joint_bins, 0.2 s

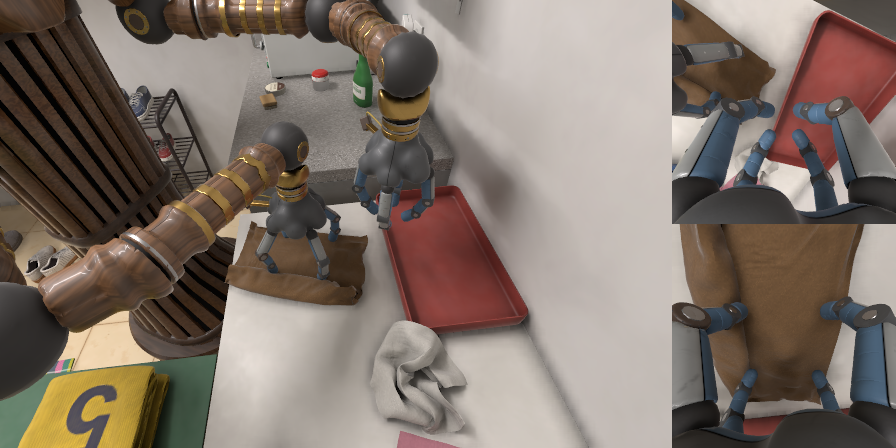R joints 33 80 -96 113 78 -90 26, 584 -60 841, 0 -4 -100, 58 82 -3, 141, tips 0 -78 178, 78 0 179, 0 83 179, -78 0 178. L joints 19 88 -85 79 87 -95 -31, 766 11 963, 0 0 -100, 0 100 0, 44, tips 0 32 179, 32 0 179, 0 -32 179, -32 0 179. Torso joints 252. Base. Camera 834 -444 1419, -26 62 -74, 94 33 -5

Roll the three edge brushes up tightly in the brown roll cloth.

128 128 128 128 128 128 128 194 128 126 128 129 128 128 128 130 128 127 128 128 128 128 128 128 128 128 128 58 128 128 128 128 128 128 128 128 128 128 128 128 128 128 128 128
